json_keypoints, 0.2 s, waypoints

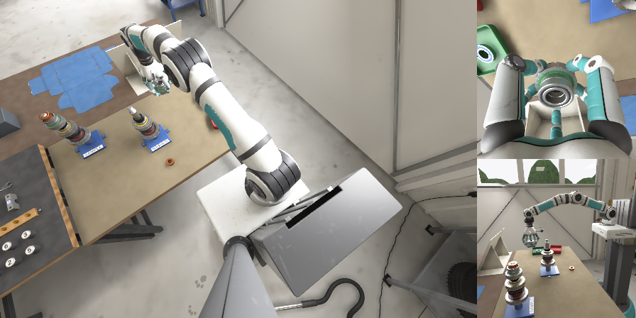R 769 128 969, 0 0 -100, 90 44 0, 62, tips 0 -38 146, 36 -11 146, 22 32 146, -24 32 146, -38 -12 146. Base. Camera -6 157 1644, 32 -21 -92, -53 -85 0
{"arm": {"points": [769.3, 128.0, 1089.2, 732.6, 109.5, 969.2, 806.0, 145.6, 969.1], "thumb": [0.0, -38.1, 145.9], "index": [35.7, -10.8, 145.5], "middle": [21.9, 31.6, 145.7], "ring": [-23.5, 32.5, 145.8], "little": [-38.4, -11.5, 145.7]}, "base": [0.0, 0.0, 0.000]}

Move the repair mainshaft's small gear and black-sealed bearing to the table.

{"arm": {"points": [768.5, 127.9, 1036.8, 738.9, 112.5, 916.8, 799.1, 142.2, 916.9], "thumb": [0.0, 0.9, 122.9], "index": [-12.2, 3.7, 110.5], "middle": [-8.3, -9.8, 109.8], "ring": [6.3, -11.2, 109.8], "little": [12.7, 2.0, 109.7]}, "base": [0.0, 0.1, 0.000]}
